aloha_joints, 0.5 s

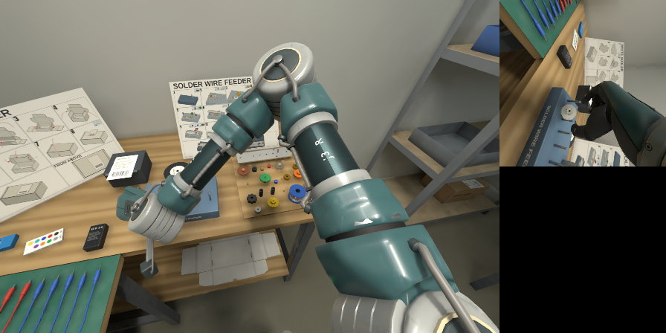R joints 109 20 -125 122 24 -65 61, 529 32 101, 61 -32 -73, 53 84 8, 31, tips 15 15 124, 15 78 125, 6 43 74, -10 40 66, -22 39 60. Torso joints 606. Base. Head -31 44. Camera 124 -44 551, 61 -37 -70, -52 -86 0
[1.903, 0.354, -2.186, 2.138, 0.424, -1.130, 1.059, 0.33, 0.015, 0.015, 0.124, 0.015, 0.078, 0.125, 0.006, 0.043, 0.074, -0.010, 0.040, 0.066, -0.022, 0.039, 0.060, 0.606, 0.000, 0.000, 0.000, -0.542, 0.768]

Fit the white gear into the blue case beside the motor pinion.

[1.862, 0.361, -2.235, 2.164, 0.251, -1.118, 0.915, 0.33, 0.015, 0.014, 0.124, 0.015, 0.079, 0.125, 0.006, 0.043, 0.074, -0.010, 0.040, 0.066, -0.021, 0.039, 0.060, 0.605, 0.000, 0.000, 0.000, -0.541, 0.769]
